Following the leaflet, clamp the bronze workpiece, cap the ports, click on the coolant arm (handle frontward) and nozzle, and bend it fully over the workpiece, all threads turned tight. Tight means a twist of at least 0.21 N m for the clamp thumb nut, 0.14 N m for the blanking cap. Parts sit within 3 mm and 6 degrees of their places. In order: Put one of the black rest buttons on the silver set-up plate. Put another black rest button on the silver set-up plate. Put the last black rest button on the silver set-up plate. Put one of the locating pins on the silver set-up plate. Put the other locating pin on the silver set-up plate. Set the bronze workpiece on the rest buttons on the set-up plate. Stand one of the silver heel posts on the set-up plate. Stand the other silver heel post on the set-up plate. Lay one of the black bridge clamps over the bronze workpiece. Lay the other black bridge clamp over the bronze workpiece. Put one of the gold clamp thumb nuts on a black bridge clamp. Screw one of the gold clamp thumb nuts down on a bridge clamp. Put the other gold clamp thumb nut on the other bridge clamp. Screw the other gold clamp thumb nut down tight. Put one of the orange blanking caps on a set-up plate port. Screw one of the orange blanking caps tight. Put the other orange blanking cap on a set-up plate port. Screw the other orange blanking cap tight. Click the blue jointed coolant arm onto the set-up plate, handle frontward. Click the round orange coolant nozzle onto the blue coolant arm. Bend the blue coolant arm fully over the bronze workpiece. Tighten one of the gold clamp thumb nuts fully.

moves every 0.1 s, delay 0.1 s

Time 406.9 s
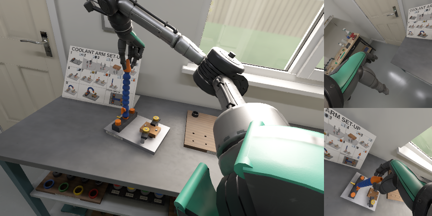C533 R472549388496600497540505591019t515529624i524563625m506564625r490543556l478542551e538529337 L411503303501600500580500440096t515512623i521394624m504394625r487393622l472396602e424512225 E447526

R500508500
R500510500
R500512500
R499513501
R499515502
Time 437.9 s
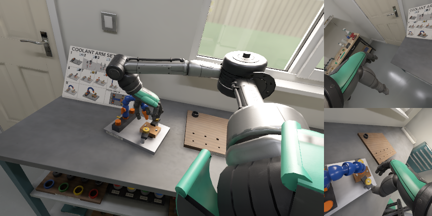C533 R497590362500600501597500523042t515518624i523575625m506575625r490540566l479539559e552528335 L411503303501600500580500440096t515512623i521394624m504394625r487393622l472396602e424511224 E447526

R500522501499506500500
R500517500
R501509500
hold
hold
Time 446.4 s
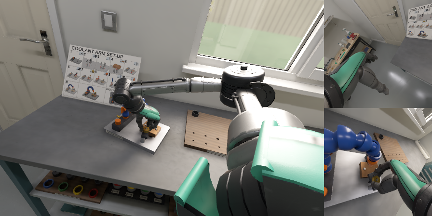C533 R498605362501600499585500552016t520529624i527558624m511562625r490542556l478542551e556536335 L411503303501600500580500439096t515512623i521394624m504394625r487393622l472396602e424511224 E447526

hold
R499498499
hold
hold
R500499498500494501500
R500499498500489501500
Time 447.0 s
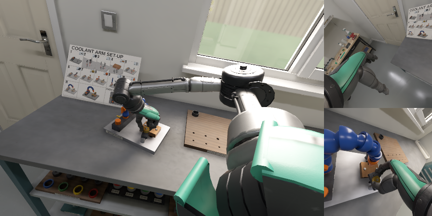C533 R498605362501600499585500552016t519530624i525559625m510563625r490543556l478542551e556536335 L411503303501600500580500439096t515512623i521394624m504394625r487393622l472396602e424511224 E447526

R500498499500483500500
R499498499500480500500
R499498498500481500500t496544476m495477488
R500498498500484500500
R500499498500490500500
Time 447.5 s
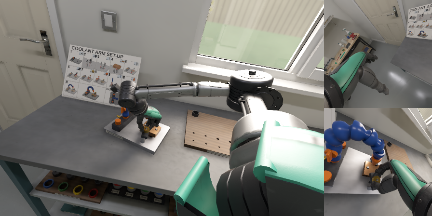C533 R498605362500600499568500574016t519531624i525560625m507563625r490543556l478542551e562538333 L411503303501600500580500439096t515512623i521394624m504394625r487393622l472396602e424511224 E447526

hold
Rt496542477m500476487
hold
Ri495483492m500475486
R502498498500501500500t497522491i497492497m502486494
R501498498500502500500t501500500i500501500m500499500
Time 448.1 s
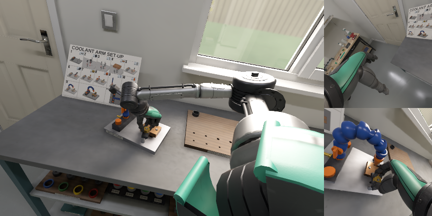C533 R497605362500600500563500578013t518532624i525557624m505564625r490543556l478542551e564538333 L411503303501600500580500439096t515512623i521394624m504394625r487393622l472396602e424511224 E447526

R500498498500504500500t500499500i501501500m499500500
R500499498500504500500t500499500i500502500m499501500
R500499499500505500500t500498500i500502500m500501500
R500499499499505500500t500498500i500502500m500501500
R500495499t499492500i500509500m500507499r500498504l500499503
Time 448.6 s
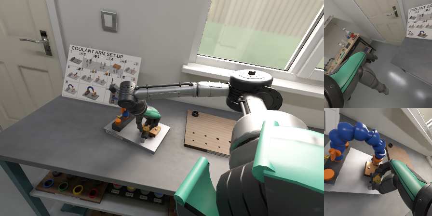C533 R497605362500600500568500573020t518530624i526562625m504567626r490543556l478542551e561538334 L411503303501600500580500439096t515512623i521394624m504394625r487393622l472396602e424511224 E447526

R500487499t498489500i498516499m501513498
R500479497500503500500t497490500i498516499m502512498r500498507l501498506
R500475494500506500500i498507500m502504500l501499503
R500479488500511500500i499500501m501498501r500500503l500500503
R501488483500516500500t499500500r500500502l500500502
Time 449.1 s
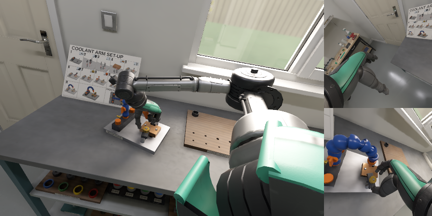C533 R497597361500600499573501568045t516518624i524578625m506579625r490541563l478540556e561536334 L411503303501600500580500439096t515512623i521394624m504394625r487393622l472396602e424511224 E447526

R501497479500519500500r500500502e489493503
R502503478500520499500m500499500
R501512480500518499500r500500502l501500501
R501524484500514500500
R501530490499509500500
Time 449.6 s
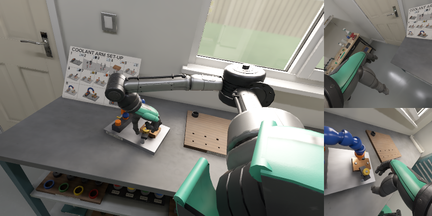C533 R497599351500600500591500542042t515518624i524575625m506576626r490541565l478540558e556535336 L411504303501600500580500440096t515512623i521394624m504394625r487393622l472396602e423511224 E447526

R501528495499504500500l500499501
R500520499
R500510500
hold
hold
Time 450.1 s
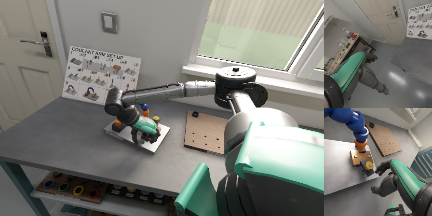C533 R497609349500600499593500537042t515518624i524575625m506576626r490541566l478539560e553537336 L411504303501600500580500440096t515512623i521394624m504394625r487393622l472396602e424511224 E447526

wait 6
R501500500
hold
hold
hold
R498500500
R497501501501500501500
R496501502
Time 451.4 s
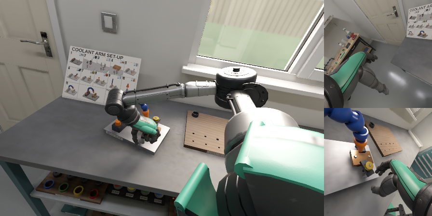C533 R497609349500600499593500537042t515518624i524575625m506576626r490541566l478539560e553538336 L411504303501600500580500440096t515512623i521394624m504394625r487393622l472396602e423511224 E447526

R496500502
R496499501
R497499501
R497500501
hold
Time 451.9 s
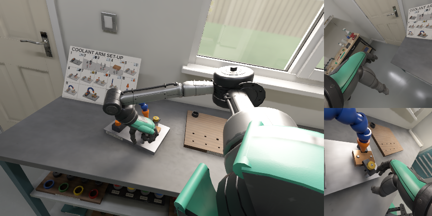C533 R495610350500600500593500537043t515518624i524577626m506576626r490541566l478539560e551537337 L411504303501600500580500440096t515512623i521394624m504394625r487393622l472396602e423511224 E447526

R498500501i500497500
hold
R499499501500500500500
Ri501495499
hold
Ri501495499
hold
R499499500i501494500
R500499499
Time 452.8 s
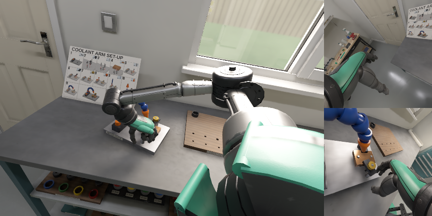C533 R495610350500600500593500537043t515518624i524577625m506576626r490541566l478539560e550537337 L411504303500600500580500440096t515512623i521394624m504394625r487393622l472396602e423511224 E447526

R502499498
R503499498i500494499e504497499
R503495498
R502488498i499496499
R501481499
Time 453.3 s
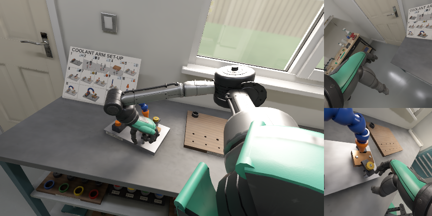C533 R496609350500600500593500537041t515518624i525573625m506576626r490541566l478539560e552537337 L411504303500600500580500439096t515512623i521394624m504394625r487393622l472396602e423512224 E447526

R500475502500501500500i499500500
R501476508500505500500i500503501
R502481518500511500500i500504501
R503488525500515500500
R502494528500516500500
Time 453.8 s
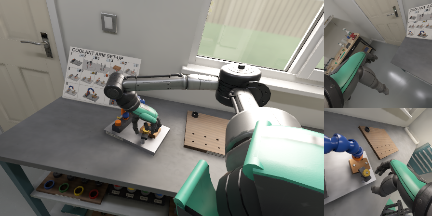C533 R497598354499600500596501528041t515518624i524574626m506576626r490541566l478539560e554536336 L410504303501600500580500440096t515512623i521394624m504394625r487393622l472396602e423512224 E447526

R502501523500513500500
R501509514500508500500
R501510506
R501506502501501500500
hold
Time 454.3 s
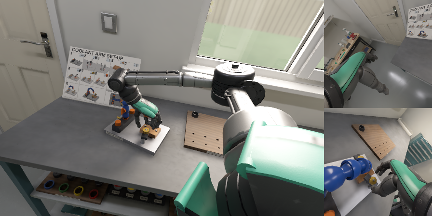C533 R497601362499600500599501512042t515518624i524575626m506576626r490541566l478539560e550536337 L410504303501600500580500440096t515512623i521394624m504394625r487393622l472396602e423512224 E447526

R500500500
R500500500500500500500
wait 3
R500504499t500505501i500494500m500494500
R501509499499500499500e496499501
R501512499t500505500i500494500e495499501
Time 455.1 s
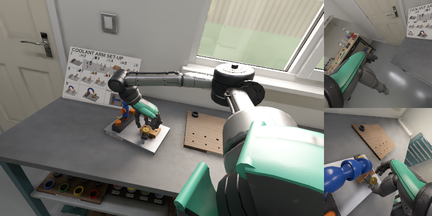C533 R497601363499600501599500512040t515519624i524574626m506575626r490541566l478539560e550536337 L410504303501600500580500440096t515512623i521394624m504394625r487393622l472396602e423512224 E447526

R500510500t500506500i500494500m500494500
R500508500t500506500i500494500m500494500
R501505500t500505500i500494500m500494500
Rt500501500i500493500m500494500
R500501500i500498499m500494499
